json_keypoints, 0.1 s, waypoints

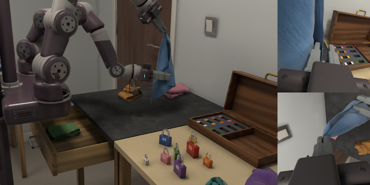R 563 -102 1197, 66 1 -75, -75 -9 -66, 3. L 560 -159 1002, 94 -32 -14, -32 -95 4, 19. Base. Camera -171 -1282 1363, 45 84 -31, 89 -46 2
{"right": {"points": [483.4, -102.6, 1287.3, 571.4, -100.9, 1204.9, 554.6, -103.1, 1190.0]}, "left": {"points": [447.9, -120.5, 1018.4, 553.8, -178.0, 1002.4, 566.4, -140.9, 1000.8]}, "base": [0.0, 0.0, 0.000]}

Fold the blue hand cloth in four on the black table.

{"right": {"points": [483.4, -102.4, 1286.9, 572.3, -100.8, 1205.4, 553.5, -103.4, 1188.7]}, "left": {"points": [448.0, -120.4, 1018.3, 554.0, -177.9, 1002.4, 566.6, -140.9, 1000.7]}, "base": [-0.4, 0.0, 0.000]}
